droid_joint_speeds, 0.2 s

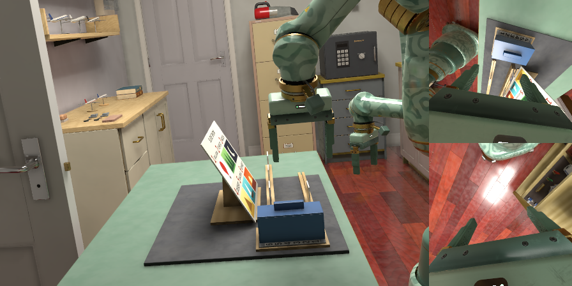R joints 10 -2 -15 91 40 -120 56, 383 -148 769, 0 0 -100, 0 100 0, 110. L joints 48 134 -91 117 140 -51 -76, 122 565 1025, 15 -18 -97, 77 64 0, 90. Torso joints 399. Base. Camera -423 1314 1271, 71 -67 -22, -70 -70 -11

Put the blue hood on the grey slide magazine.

done
